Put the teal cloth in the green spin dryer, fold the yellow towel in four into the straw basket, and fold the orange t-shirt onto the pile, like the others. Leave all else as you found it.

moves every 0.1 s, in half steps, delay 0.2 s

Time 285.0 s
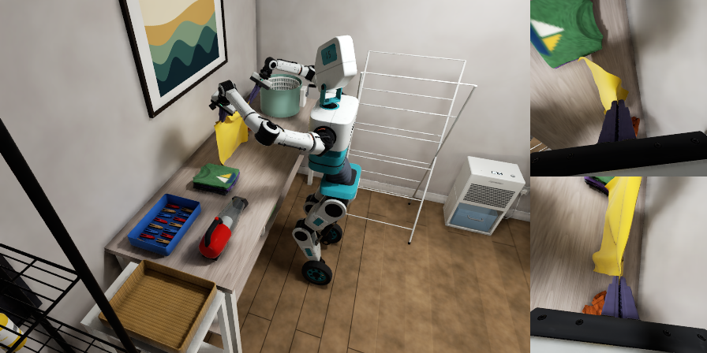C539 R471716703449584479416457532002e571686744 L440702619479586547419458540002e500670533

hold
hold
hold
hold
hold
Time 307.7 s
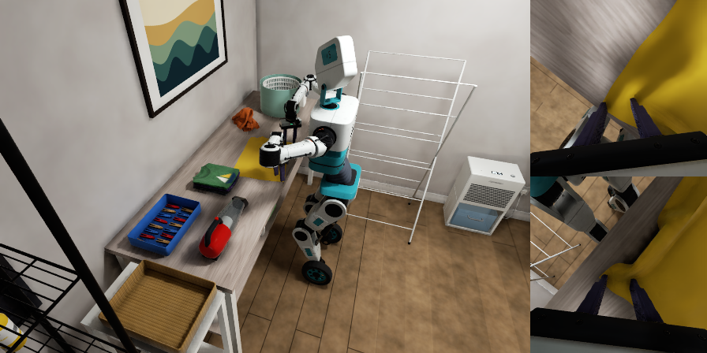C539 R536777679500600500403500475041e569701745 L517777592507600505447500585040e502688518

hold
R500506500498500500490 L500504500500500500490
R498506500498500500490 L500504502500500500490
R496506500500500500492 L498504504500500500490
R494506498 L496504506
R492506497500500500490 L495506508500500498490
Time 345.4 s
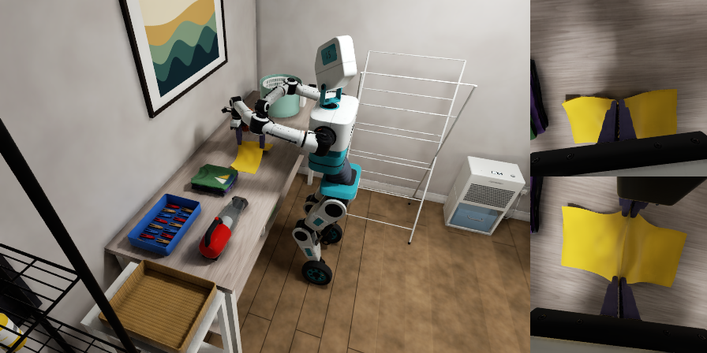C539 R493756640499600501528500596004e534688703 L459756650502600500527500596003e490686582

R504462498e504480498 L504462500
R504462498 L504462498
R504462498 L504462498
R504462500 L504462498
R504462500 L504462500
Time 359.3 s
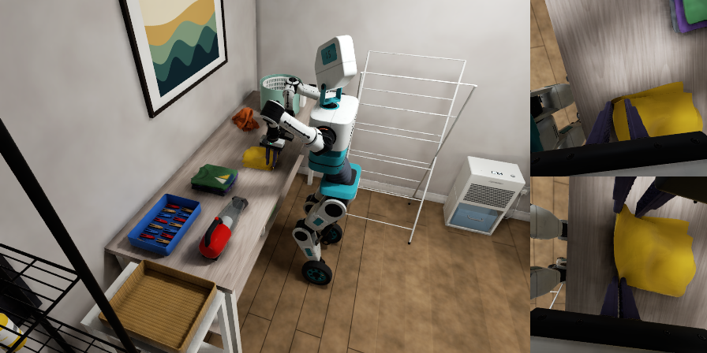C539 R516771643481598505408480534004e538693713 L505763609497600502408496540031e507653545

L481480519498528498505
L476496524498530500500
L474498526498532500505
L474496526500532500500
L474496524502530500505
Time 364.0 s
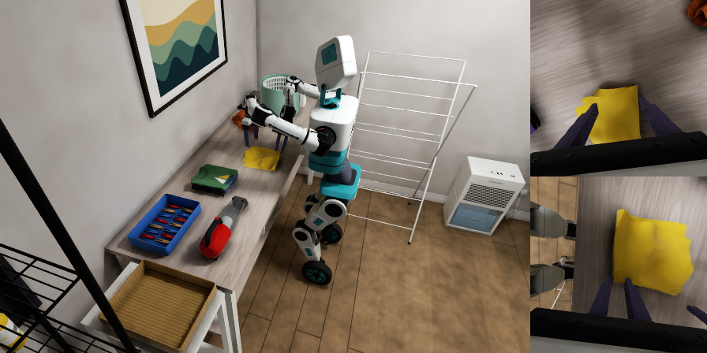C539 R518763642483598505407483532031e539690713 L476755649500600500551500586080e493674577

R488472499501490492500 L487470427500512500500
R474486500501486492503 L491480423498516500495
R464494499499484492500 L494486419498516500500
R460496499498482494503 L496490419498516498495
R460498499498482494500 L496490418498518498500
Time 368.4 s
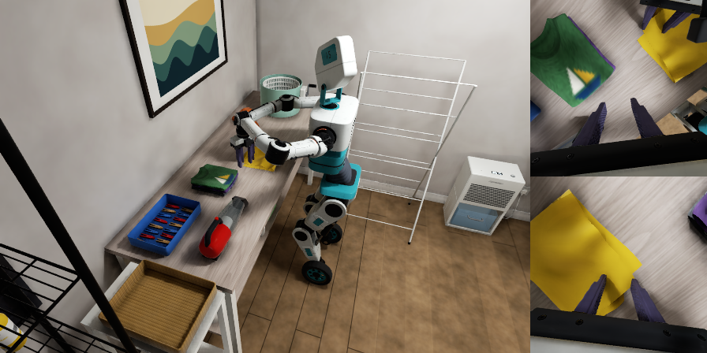C539 R471777634503600501405503468052e528705679 L471743576500600501580500560052e510680512

hold
hold
R498508498500500500490
R498508498500500500490
R498508498500500500490
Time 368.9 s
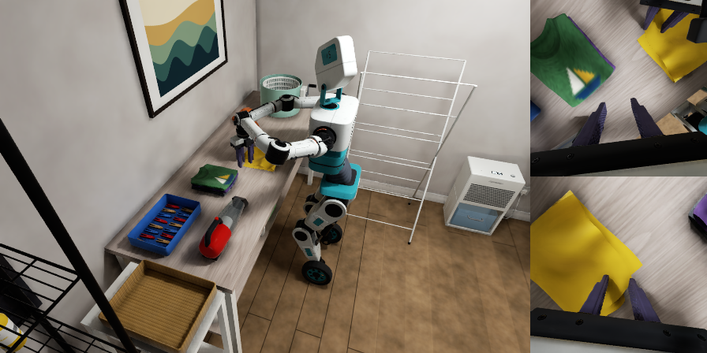C539 R471777634504600501405504468033e528705679 L471743576500600501580500560052e510680512

R498508500498500502490
R500508500498500502492
hold
R498508500500500500492
hold
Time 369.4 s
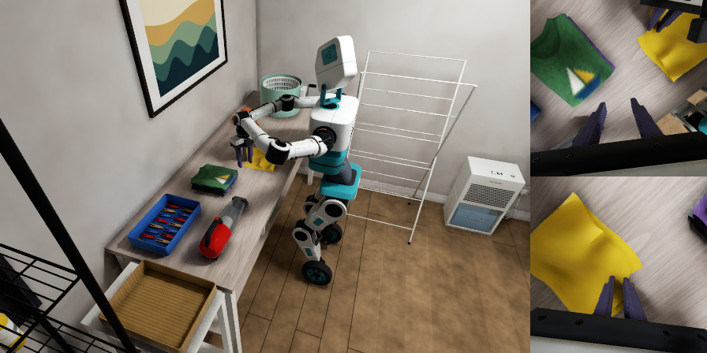C539 R471777634503600501405503468017e528705679 L471743576500600501580500560052e510680512

R498508500500500500495
hold
hold
hold
R500508500
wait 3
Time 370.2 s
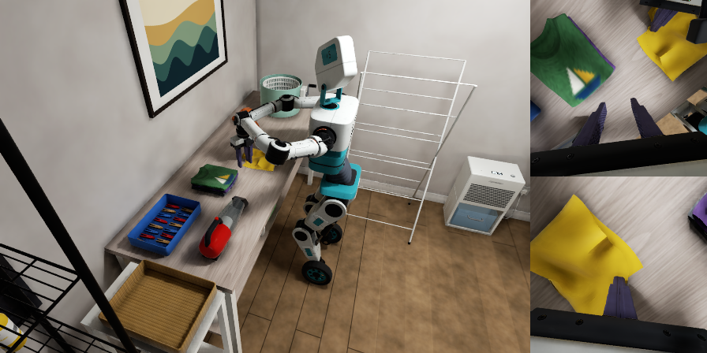C539 R471777634503600501405503468000e528705679 L471743576500600501580500560052e510680512

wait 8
R500510500
hold
R500508500
hold
hold
hold
hold
R498510500
hold
R500508500
hold
hold
hold
hold
hold
hold
R500510500
hold
hold
hold
R500508500
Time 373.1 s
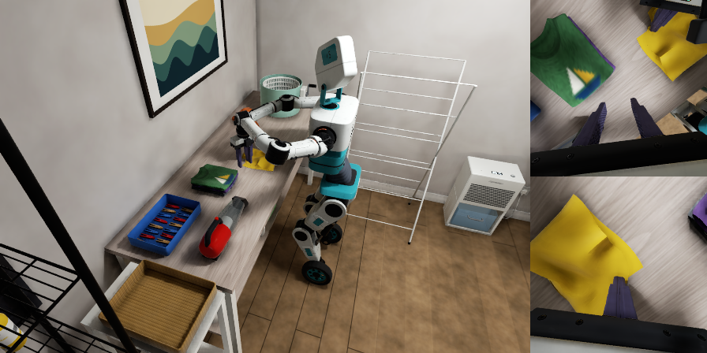C539 R471777634503600501405503468000e528705679 L471743576500600501580500560052e510680512

hold
hold
hold
hold
hold
hold
hold
R498510500
hold
R500508500
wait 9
R502490504498500500507 L497504512500504500500
R503470508498500502509 L498508526498508500500
R505448516498500504500 L499510540498510500500
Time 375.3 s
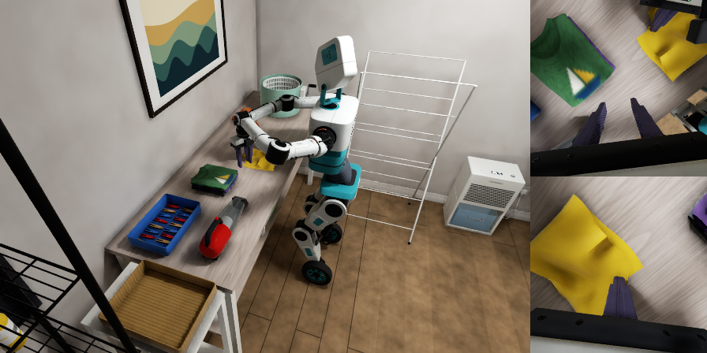C539 R471776634503600501405503468000e528705680 L471743577500600501580500560052e510680512

R510434523498498504511 L499512548500512500500
R516440533 L498514552500514500500
R523456548500500502507 L500518554500514500500
R528470562e517476571 L502518556500514500500
R529476568500500498506 L502520556500514500500e477490545
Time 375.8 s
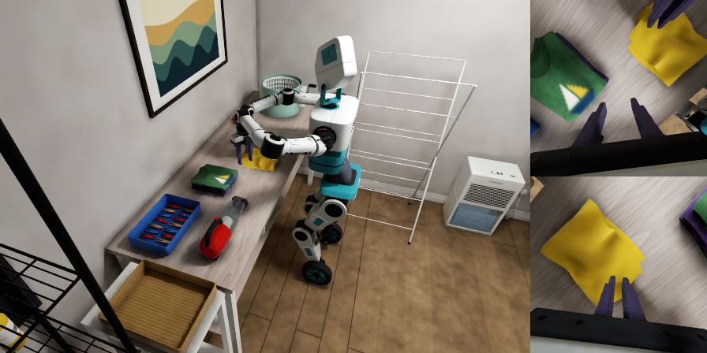C539 R474762640500600500406500467022e530698693 L471746589500600499586500551052e503677522

R531478568 L500520556502514500500e477492545
R531478568500500498507 L500520554502514500500e477496545
R531478570 L502520554502516500500e479500545
R531478570500500498506 L502520556502516500500
R531480570 L502522554500514500500
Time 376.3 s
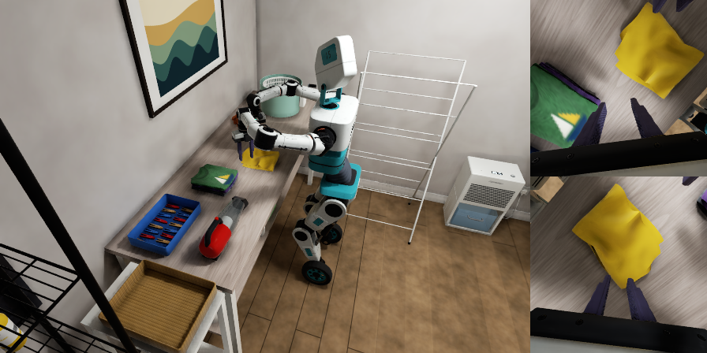C539 R482756659500600500405500467035e538693713 L471751604500600499592500539052e496676535

R531482570500500500504 L501524550500514502500
R533484568 L501534542502514502500
R533486568500500498505 L501542536502514500500
R533486570 L502546532500514500500
R531488568 L500544530500514500500
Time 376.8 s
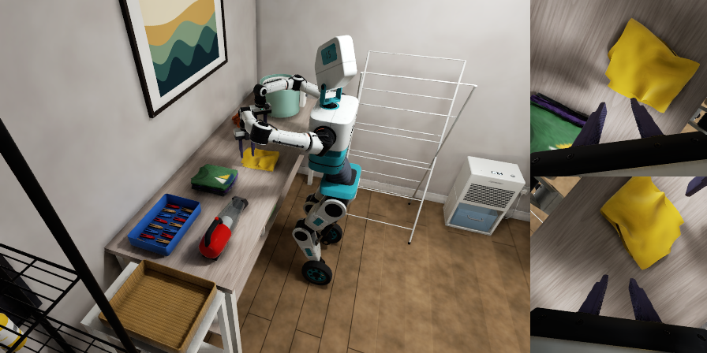C539 R492750680499600499405499467050e549693728 L472760618500600500597500524052e491679547

R528490558 L502538524500510500500
R521492542 L501528518502508500500
R510496523 L499516508
R504498506502500500505 L500504502
R500500500
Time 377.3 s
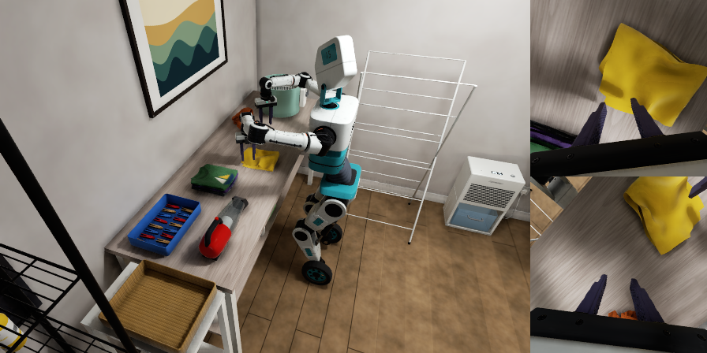C539 R498748693500600499405500467050e558693737 L472769624500600500599500515052e489683553

hold
R500500500500500498497
R500500500
hold
hold
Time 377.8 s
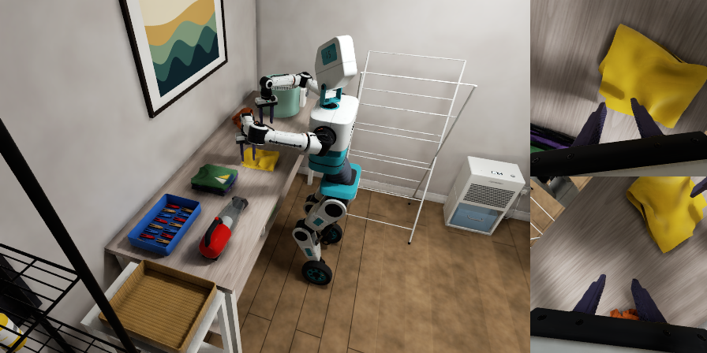C539 R498748693501600500405501467052e558693737 L472769624500600500599500515052e489683553

L500502498500506500500
L500502496500512500500
L500502494498516500500
L499504492498518500500
L499504492500520500500
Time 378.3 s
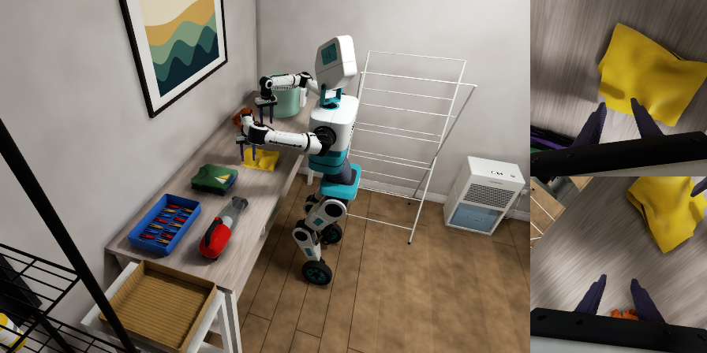C539 R498748693501600500405501467052e558693737 L472769623500600500600500509052e489683552

L499504492500520500500
L499502492500518502500e502496496
Re504494502 L501502492500518502500e502494496
L500502494500520500500
L498504494498520500500
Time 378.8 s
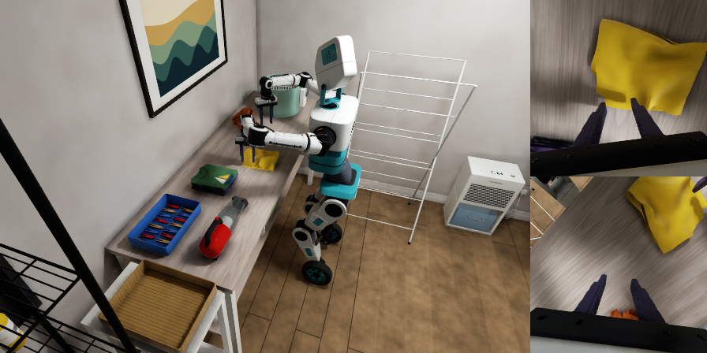C539 R498748693501600500406501467052e558693737 L472770621499600499600501492052e489683551

L499504492498518500500
L501504492500518500500
L501504492500520500500
L498504494500520500500
L498506494498518500500
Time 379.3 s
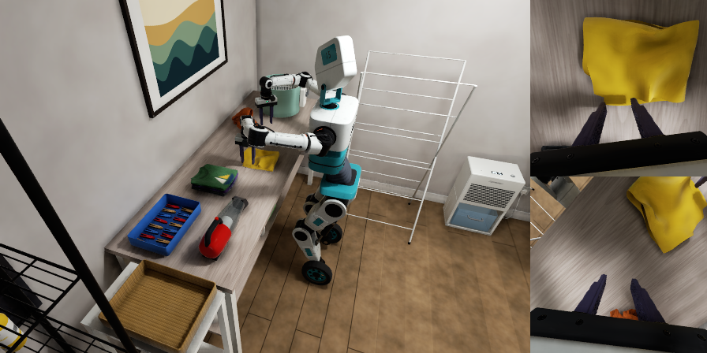C539 R498748693501600500405501467052e558693737 L472771619499600499596501473052e489685549

L500510494498514500500
L500522496500510500500
L500532498
L500524500
hold
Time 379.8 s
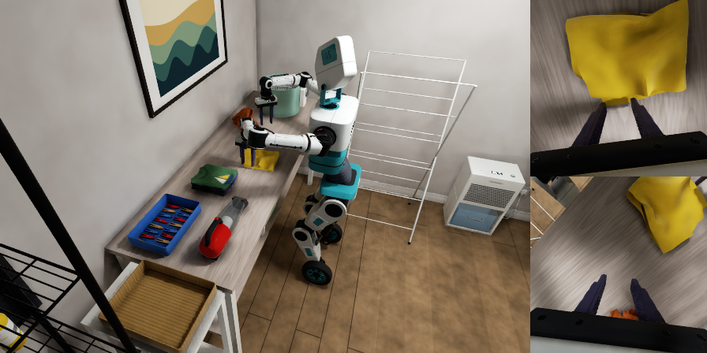C539 R498748693501600500406501467052e558693737 L472775618499600498592500460052e489687548

hold
hold
L500502500
L500504500
L500508500
L500510500
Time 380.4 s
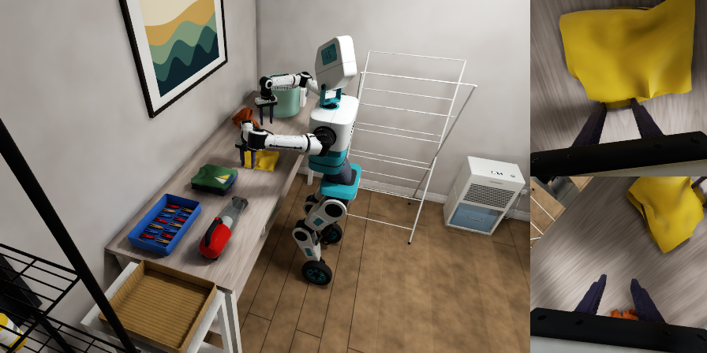C539 R498748693501600500406501467052e558693737 L472777618499600498592500461052e489688549

hold
hold
L500508498500500500490
hold
hold
hold
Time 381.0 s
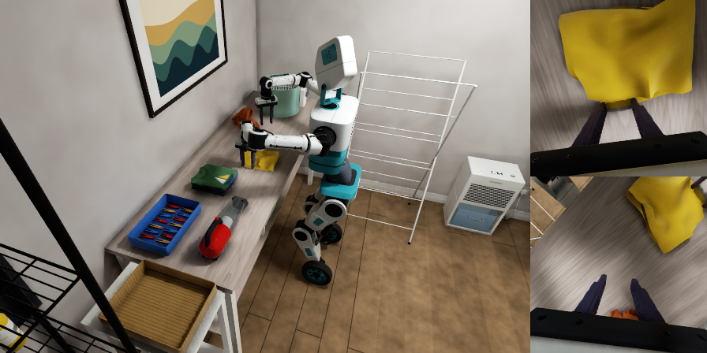C539 R498748693501600500406500467052e558693737 L472777618499600499592500460052e489688548

hold
hold
L500508498498498500490
L502510498498498500490
L504508498500500500490
L504510498500500500490
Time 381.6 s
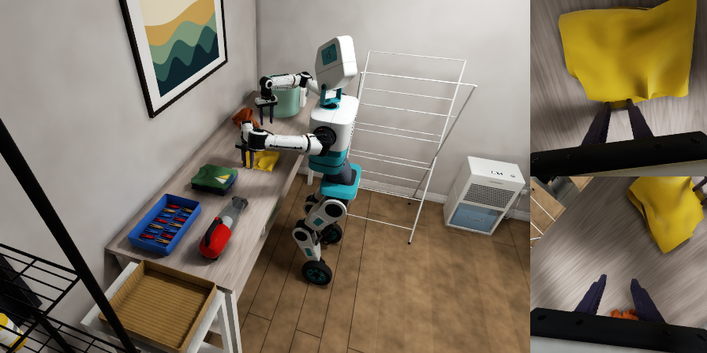C539 R498747693500600500405500467052e558693737 L472777618499600498592500461033e489688549

L504510496500500500491
L506508496
L508508497498500500490
L508510497
L506510498498500500493
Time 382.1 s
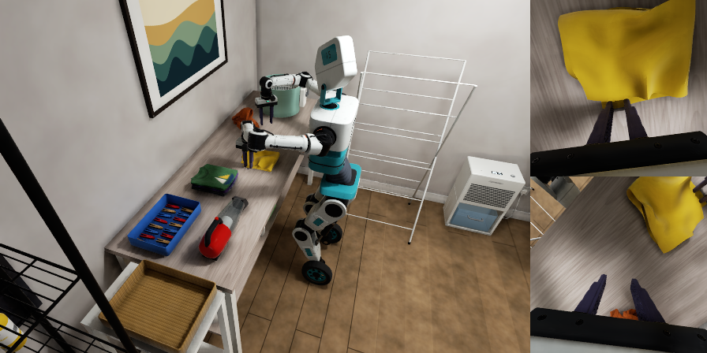C539 R498748693501600500405500467052e558693737 L473777617499600499592500461014e489688548

L506508496500500500493
L504508496500500500500
L506510496498500500495
hold
hold
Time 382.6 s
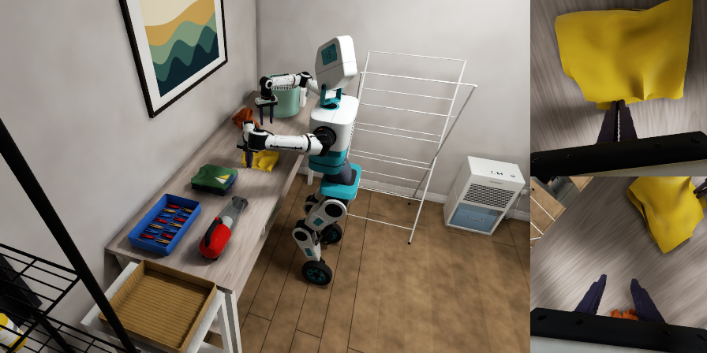C539 R498748693501600500406500467052e558693737 L474777617499600499592501461000e489688547

L504510498500500498500
hold
hold
L502506498
L502502496498498498500
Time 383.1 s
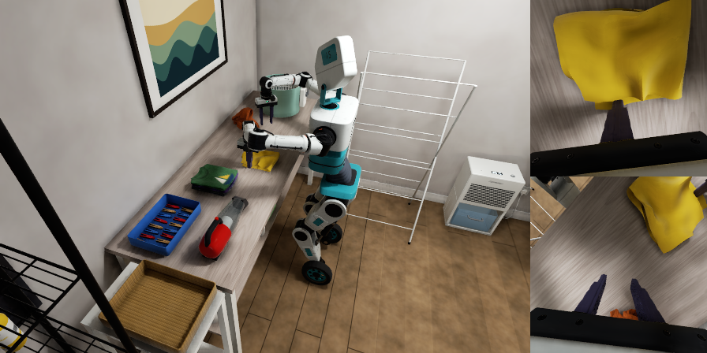C539 R498747693501600500406500467052e558693737 L474777617499600499592501461000e489688547

L502498496498496498500
L500492496500496498540
L498488498
L498488498500498500540
L498492502498498500540
L498496504498500500540
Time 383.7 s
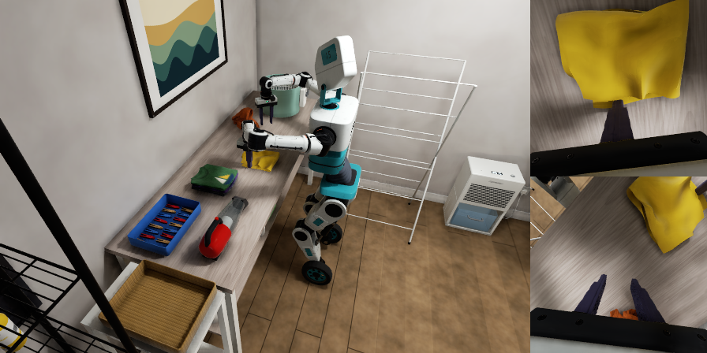C539 R498747693501600500405501467052e558693737 L474776616500600499593500463003e489687546

L498504506500500500534
L500510506
L500512502
L500512500
L500512500
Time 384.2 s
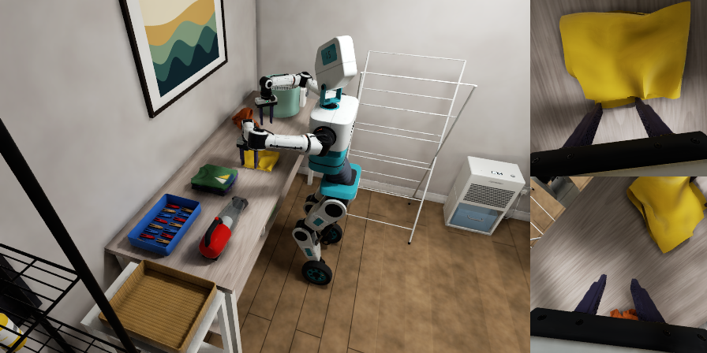C539 R498747693501600500406501467052e558693737 L474776617500600498593499464070e489688548

L500510500
hold
hold
L500508500
L500512500
L500514500
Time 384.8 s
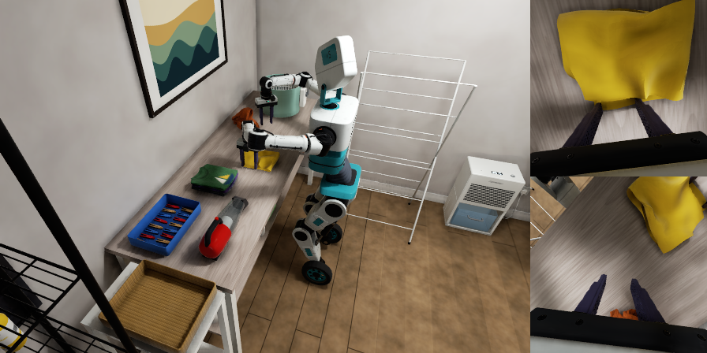C539 R499747693500600500406500467052e558693737 L474777617500600498593500464070e489688548

L500516500
L500518500
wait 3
L500518500498500500490
L500518500498500500490
L500518500500500498490
hold
hold
L502516496498500500500
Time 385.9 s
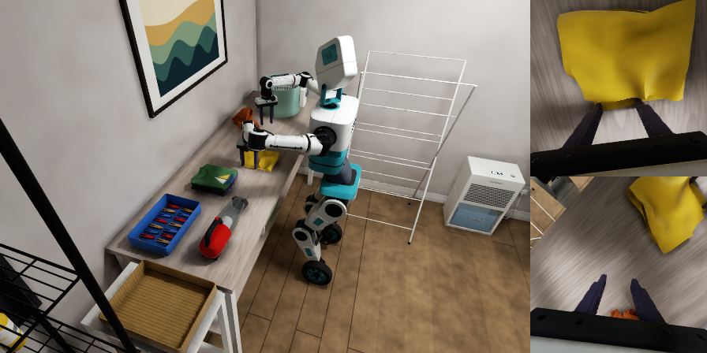C539 R499747693500600500405500467052e558693737 L474777618500600499593500464061e489688548

L502518496498500500492
L504518496
L506518496498500500490
L506518496498500500490
L506518496498500500490
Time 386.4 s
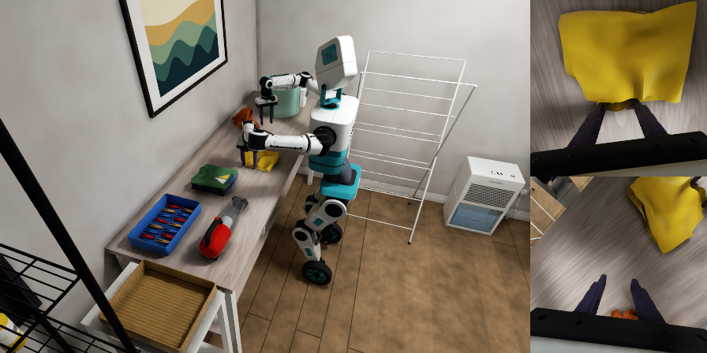C539 R499747693500600500405500467052e558693737 L474777618500600499593500464051e489688548

L506520496498500500492
L506520496498500498490
L506518496
L506518496498500500490
L508520497
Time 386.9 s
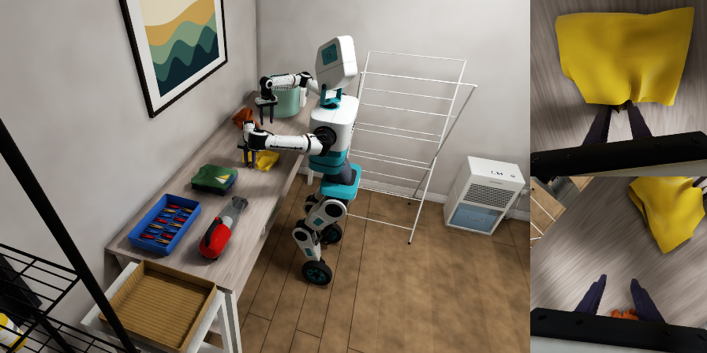C539 R499747693500600500406500467052e558693737 L475777618500600499593500464032e489688548

L506520494498500500492
L508520495498500498500
L506520496498500498492
L508520497
L508520495
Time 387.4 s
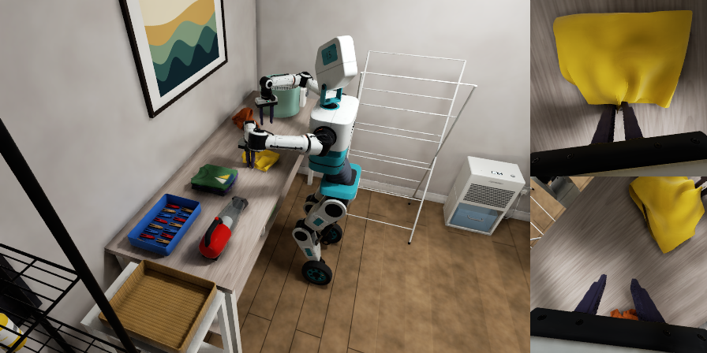C539 R499747693500600500406500467052e558693737 L476777617500600499593500464008e489688547

hold
L510520495
L512520495
L512520495
hold
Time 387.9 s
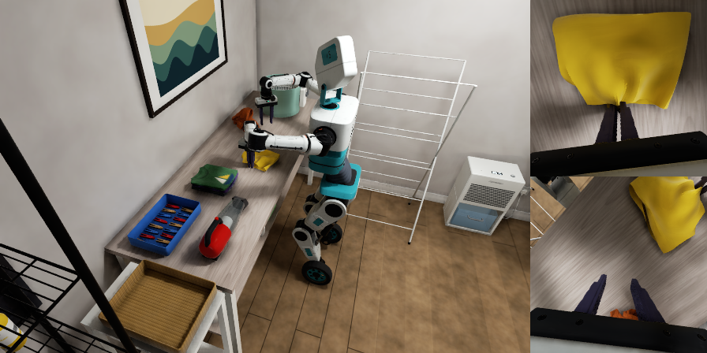C539 R499747693500600500405500467052e558693737 L477777617499600499593501464007e489688547

hold
hold
L509516493498496498500
L507512490498492498500
L505502486498486498500
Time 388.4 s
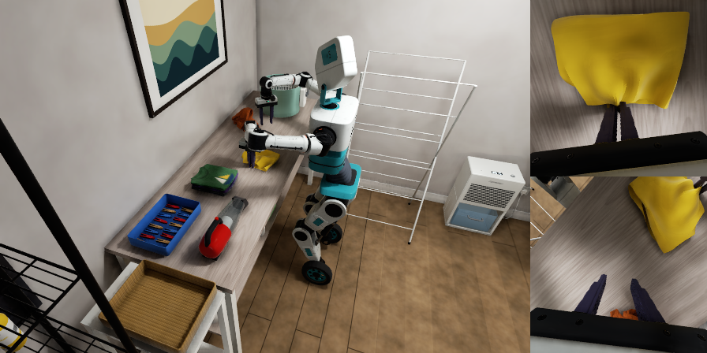C539 R498748693500600500405500467052e558693737 L477777617499600500594501466007e489688547

L503494484498482498500
L499486486498482498495
L499478488500482498500
L499478490500480500500
L499480490500480500500
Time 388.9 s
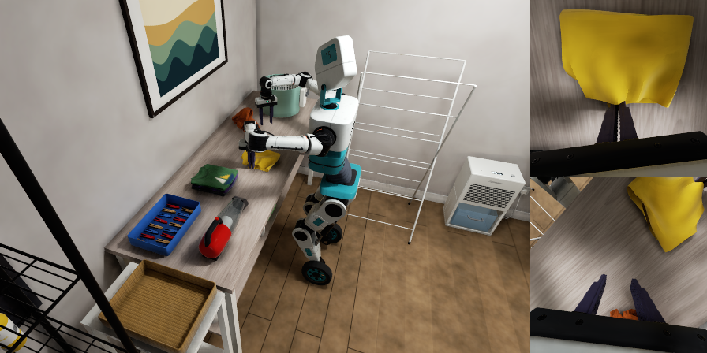C539 R498747693501600500405501467052e558693737 L478775614501600499598499480005e490687544

L497480488500480500500
L497480488500480498500
L499482486500480498500
L499484486500480500500
L499484486500480500500
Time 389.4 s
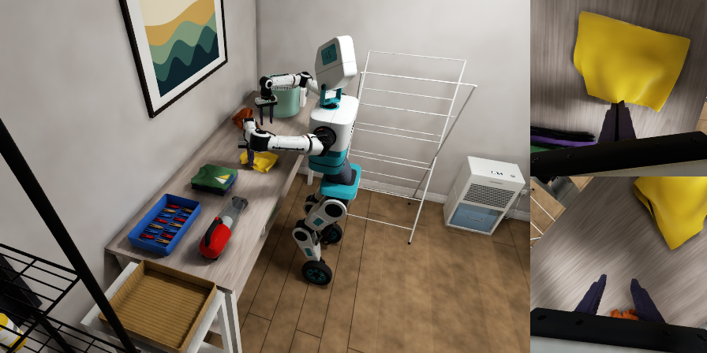C539 R498747693501600500406501467052e558693737 L477769611502600499600498499002e492685540

L501484486498480500500
L501484484498482500500
L499484484500482500500
L499484486500480500500e509488485
L499484486500480500500e509486487
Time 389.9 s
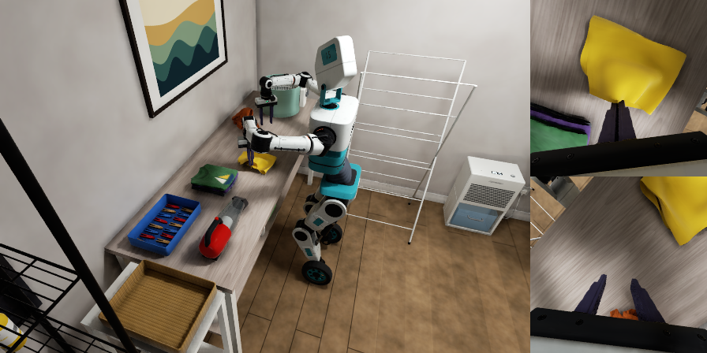C539 R498748693501600500406501467052e558693737 L477765607502600499599499517002e494683535

L499484486500480500500
L499484486500480500500
L499484486500480500500
L499484486500480500500
L499484484500482500500
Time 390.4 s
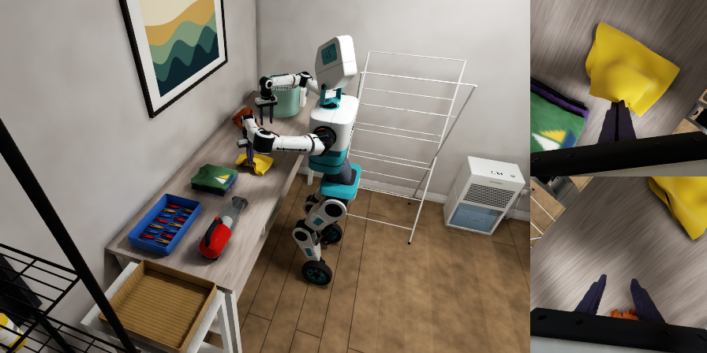C539 R498748693501600500406501467052e558693737 L477760603501600500594499535002e496680532

L499484484500482500500
L501484486500480500500
L501484486498480500500
L499484486498480500500
L499482486500480500500
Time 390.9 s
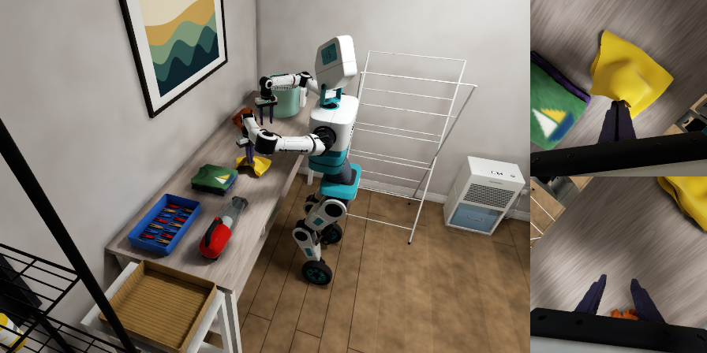C539 R498748693501600500406501467052e558693737 L477756599501600500586499552002e499679528

L499484484500480500500
L499484484500482500500
L499484486500482500500
L499484486500480500500
L501488488500484498500
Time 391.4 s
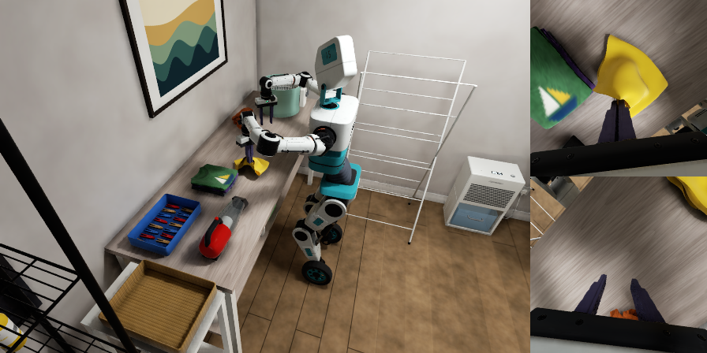C539 R498748693501600500405501467052e558693737 L476751595501600500575499566002e501678524

L501490492500490500500
L498494496500494500500
hold
hold
hold
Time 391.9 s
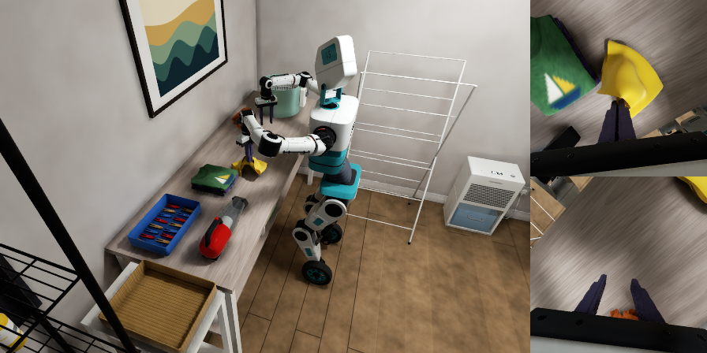C539 R498748693501600500405501467052e558693737 L476749593502600501568498573002e502678522

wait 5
L502494504500496500500
L503484508498490498500
L503470512498484496500e499476520
L505462516496478494500
L507454519497474492500
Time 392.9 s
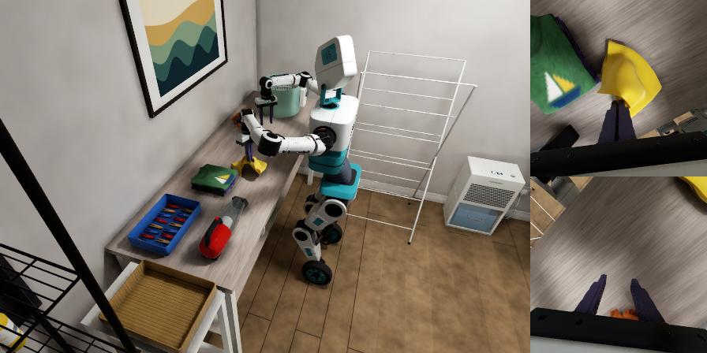C539 R498748693501600500406501467052e558693737 L477746594503600500563498577002e502676524

L507452521497472490500
L506452523497472492500
L507452521497472492500
L507452521497472492500
L507452521497472492500
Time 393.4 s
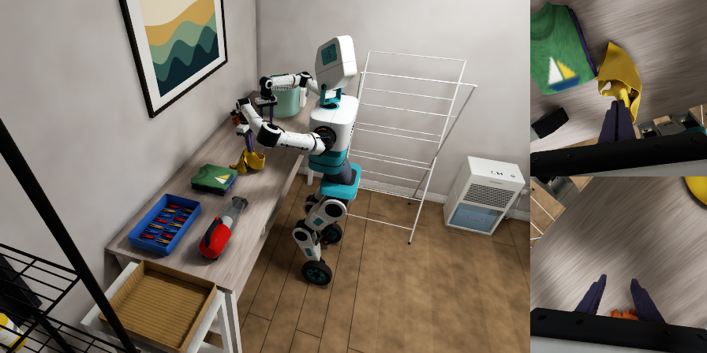C539 R498748693501600500405501467052e558693737 L478734599511599498544497590002e501669532

L506452523495472492500
L506450523495472492500
L506450523497472492500
L506452523497470492500
L507452521497472490500e506476528
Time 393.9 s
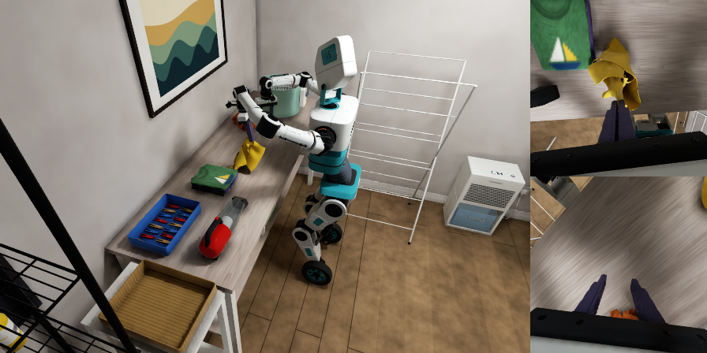C539 R498748693501600500406501467052e558693737 L480721605519598498518498598002e501663540

L509452521499474490500
L509452521503474488500
L511450521505474486500
L511450519509476485500
L511450519509478485500
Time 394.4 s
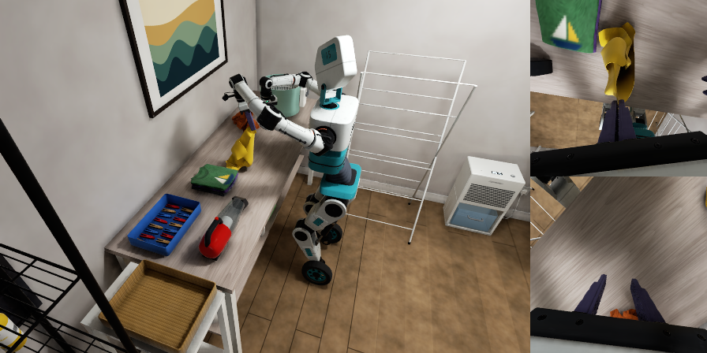C539 R498748693501600500406501467052e558693737 L482707611529596504492498600002e502658546

L511450519509476485500
L511448519509476485500
L511448519511476485500
L511448519511476483500
L509450519511478483500
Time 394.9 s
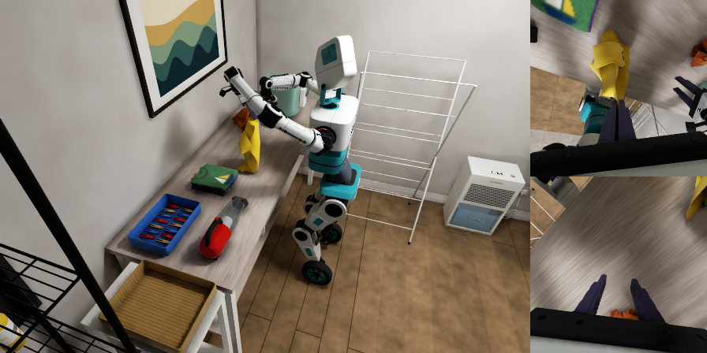C539 R498748693501600500406501467052e558693737 L486692617540589522467492594002e503657547

L509450519511478485500
L509448521509476485500
R500500500 L509446521509476485500e510488497
L509448521511476485500e511490493
L509448519511476485500e509494491
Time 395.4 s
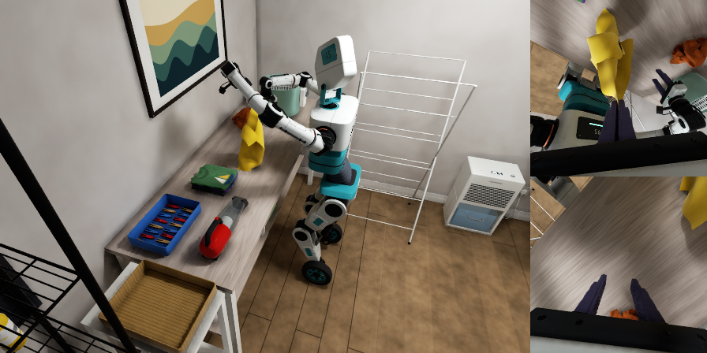C539 R498748693501600500405501467052e558693737 L488678622546580539446490584002e504655546

L507448519511476483500e509494491
L509446519511478483500e509492489
L509448519511478485500
L507448519509476485500
L507446519509476485500
